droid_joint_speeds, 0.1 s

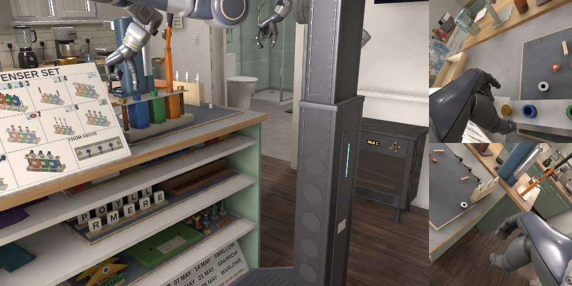R joints 92 70 -57 113 83 -90 -2, 387 -375 1146, 0 0 -100, 97 26 0, 34, tips 15 22 124, 24 72 126, 6 71 125, -10 40 66, -21 39 59. L joints 67 101 -101 119 56 -74 93, 451 302 1059, 0 1 -100, -85 -53 0, 51, tips 15 -1 124, 15 -90 126, 6 -44 75, -10 -40 66, -22 -40 59. Torso joints 663. Base. Camera -580 916 1247, 67 -67 -32, -71 -70 -3

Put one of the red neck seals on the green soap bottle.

[0.00, 0.02, 0.02, 0.00, 0.02, -0.01, 0.01, 0.64, 0.000, 0.000, 0.000, 0.000, 0.000, 0.000, 0.000, 0.000, 0.000, 0.000, 0.000, 0.000, 0.000, 0.000, 0.000, -0.39, -0.20, 0.08, -0.50, 0.00, 0.24, -0.65, 0.59, 0.001, -0.042, -0.063, 0.000, 0.051, -0.074, 0.000, 0.000, 0.000, 0.000, 0.000, 0.000, 0.000, 0.000, 0.000, -0.008, 0.000, 0.000, 0.00]
